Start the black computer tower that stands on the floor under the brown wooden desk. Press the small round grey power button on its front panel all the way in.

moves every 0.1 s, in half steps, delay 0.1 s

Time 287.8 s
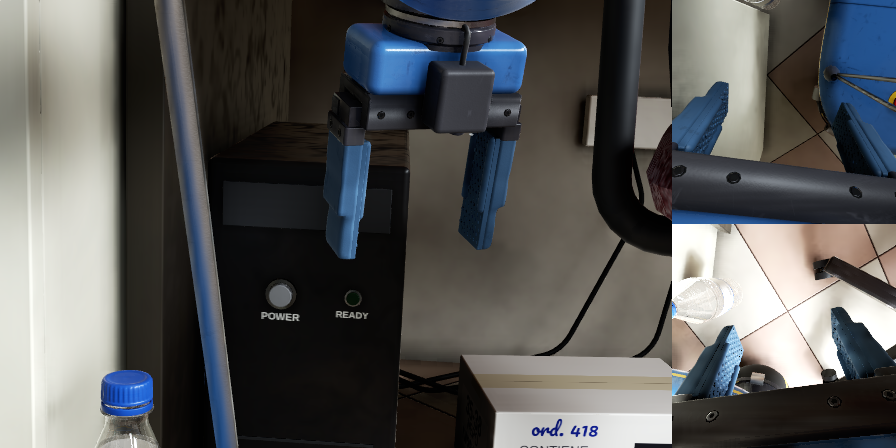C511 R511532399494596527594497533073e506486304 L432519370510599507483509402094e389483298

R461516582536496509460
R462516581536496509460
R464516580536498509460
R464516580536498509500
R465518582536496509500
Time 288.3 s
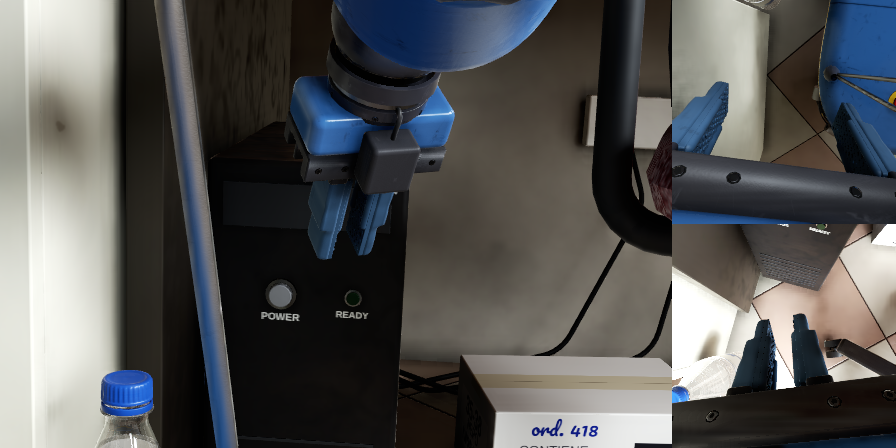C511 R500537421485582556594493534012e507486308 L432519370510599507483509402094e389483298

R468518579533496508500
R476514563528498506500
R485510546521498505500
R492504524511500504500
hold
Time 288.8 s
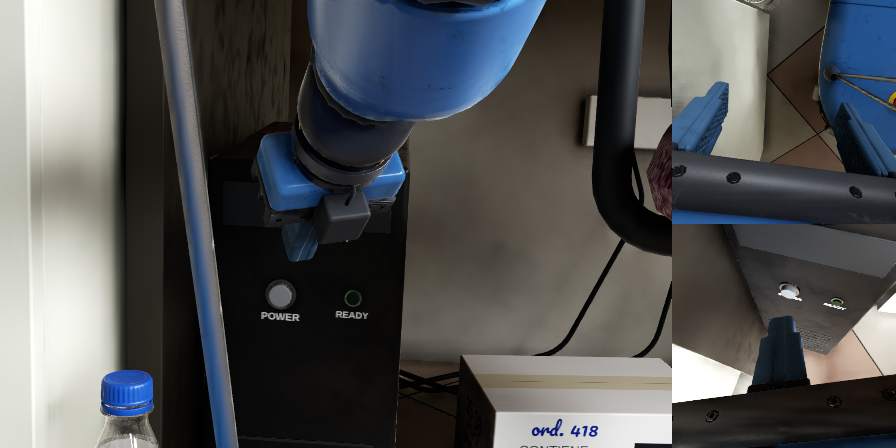C511 R493541439479564574593491535000e507486318 L432519370510599507483509402094e389483298

hold
hold
R497516508
R493534517500498500500
R488550526
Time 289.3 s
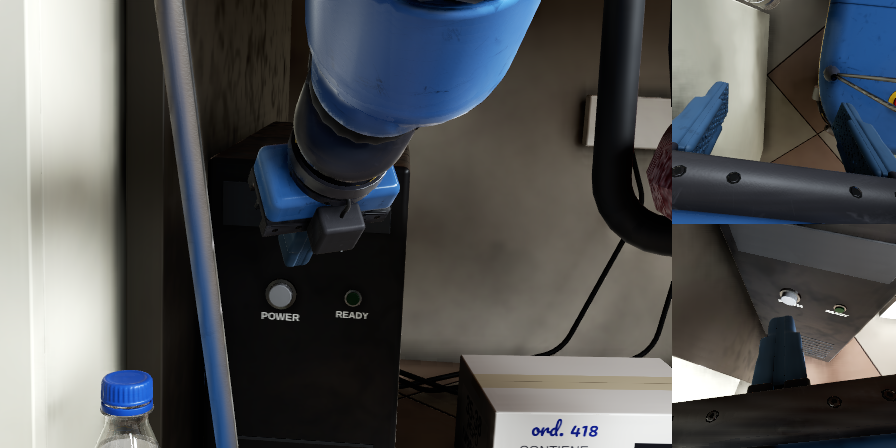C511 R492544442478562576593490534000e507485320 L432519370510599507483509402094e389483298

R489558532
R490556534502500499500
R491546531
R494530528
R498518523
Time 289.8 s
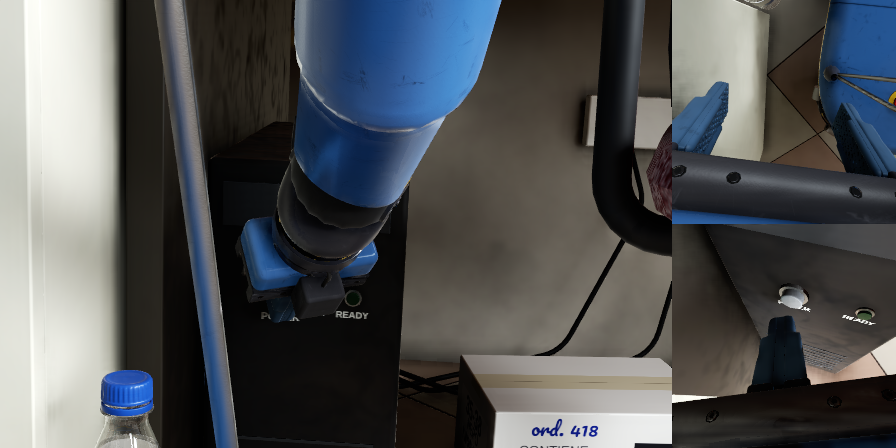C511 R489558450478561576593490535000e506482335 L432519370510599507483509402094e389483298

R501508520
R502502517
R501500515
R501498515
R501498511
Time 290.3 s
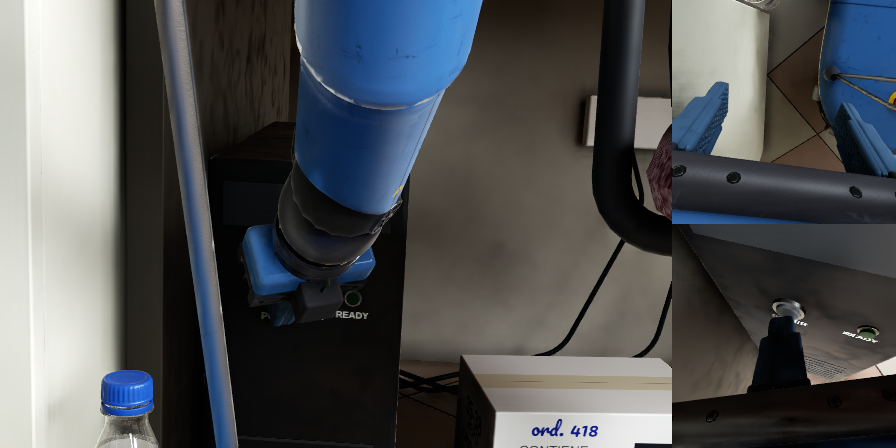C511 R489560455478561576593490535000e505479344 L432519370510599507483509402094e389483298

hold
hold
R504490482500500500540
R510480457500500500540
R513460437500500500540
R516442429500500500540
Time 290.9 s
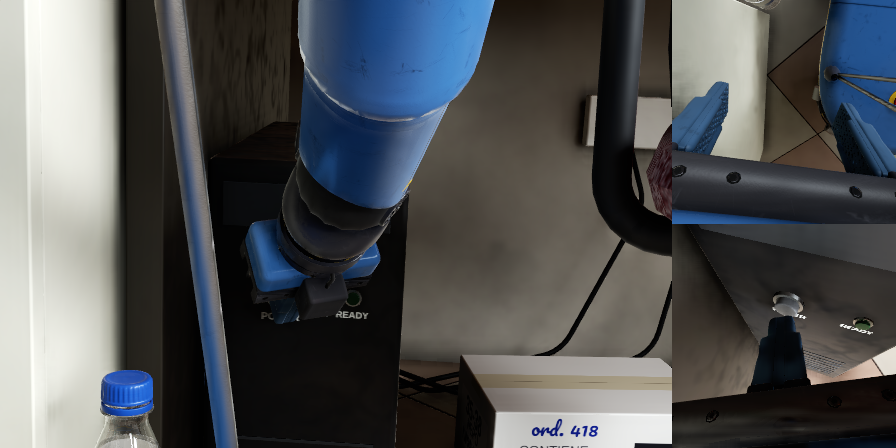C511 R490558451478562576593490535000e506482337 L432519370510599507483509402094e389483298

R521428429500500500540
R521422436501500502540
R517432449501500502540
R512450465500500500540
R506472481500500500538
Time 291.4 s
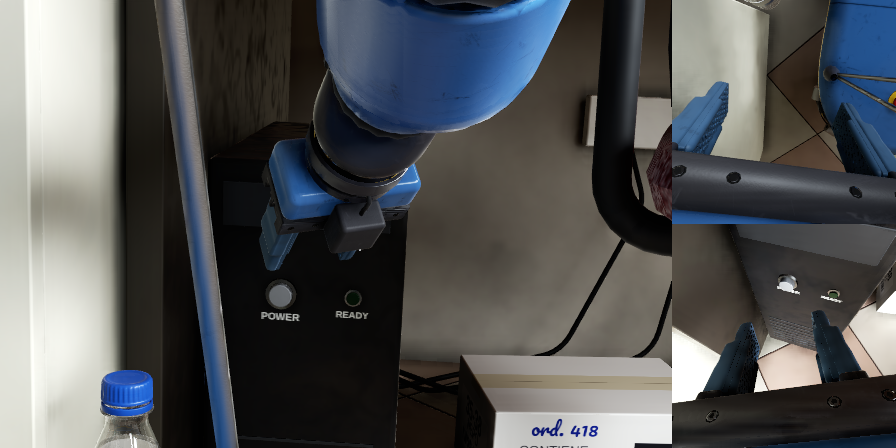C511 R495539434478561576593491535056e507486311 L432519370510599507483509402094e389483298

hold
hold
hold
hold
hold
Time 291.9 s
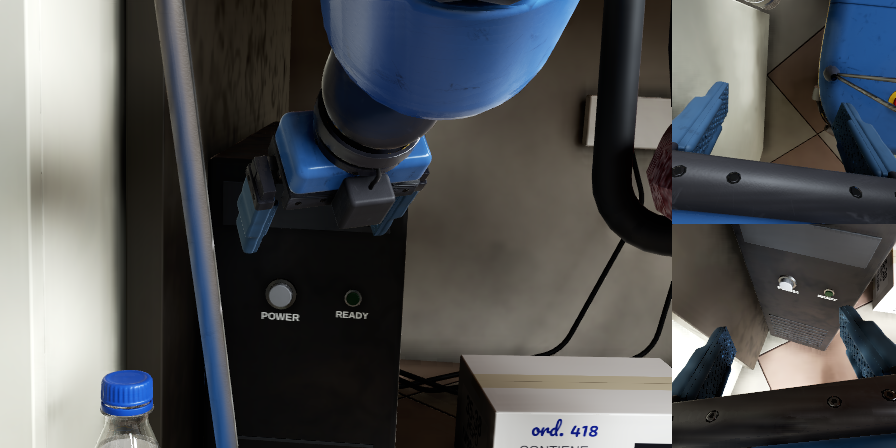C511 R496536431478562576593491535094e507486308 L432519370510599507483509402094e389483298

hold
hold
hold
hold
hold
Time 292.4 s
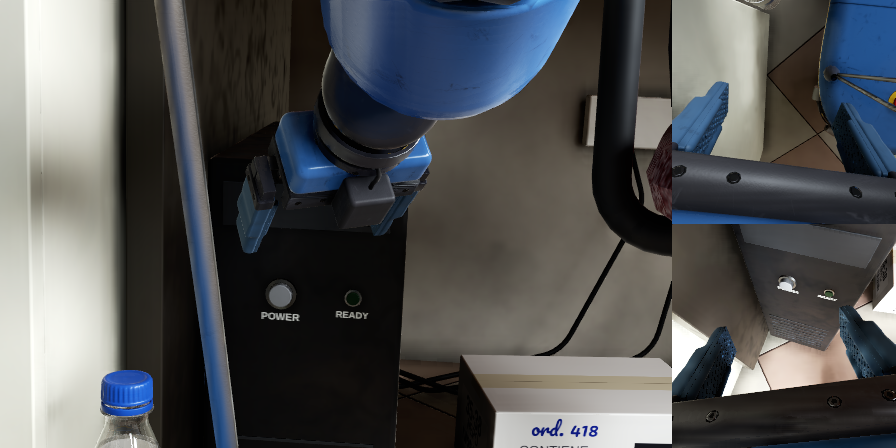C511 R496536431478561576593491535094e507486308 L432519370510599507483509402094e389483298

hold
hold
hold
hold
hold
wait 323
done
